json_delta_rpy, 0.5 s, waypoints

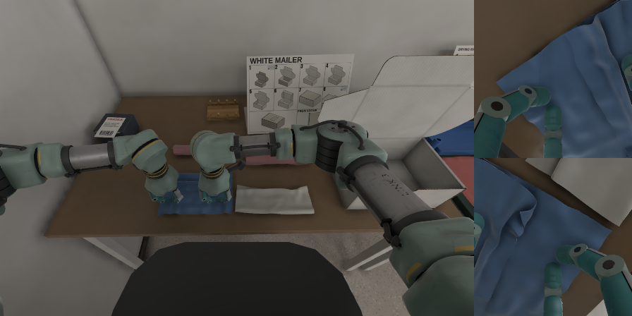R 434 66 30, 2 0 -100, -100 1 -2, 52, tips 0 -79 146, 10 6 147, -10 6 146. L 434 213 30, 3 0 -100, 100 0 3, 52, tips 0 79 147, 10 -6 147, -11 -6 146. Base. Head 0 50. Camera 103 2 624, 64 0 -77, 0 -100 0

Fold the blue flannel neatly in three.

{"right": {"position": {"x": 1.2, "y": -2.0, "z": -15.2}, "grip": 0.36, "thumb": {"thumb_x": 0.0, "thumb_y": 0.5, "thumb_z": 0.0}, "index": {"index_x": 0.5, "index_y": -0.1, "index_z": -0.6}, "middle": {"middle_x": 0.1, "middle_y": -0.1, "middle_z": 0.0}}, "left": {"position": {"x": 2.0, "y": -1.3, "z": -14.2}, "rotation": {"roll": 0.1, "pitch": 0.5, "yaw": 0.0}, "grip": 0.36, "thumb": {"thumb_x": 0.0, "thumb_y": -0.2, "thumb_z": -0.7}, "index": {"index_x": 0.5, "index_y": -0.8, "index_z": 0.1}, "middle": {"middle_x": 0.1, "middle_y": 0.0, "middle_z": 0.0}}, "base": {"forward": 0.0, "left": 0.2, "turn_left": 0.0}}
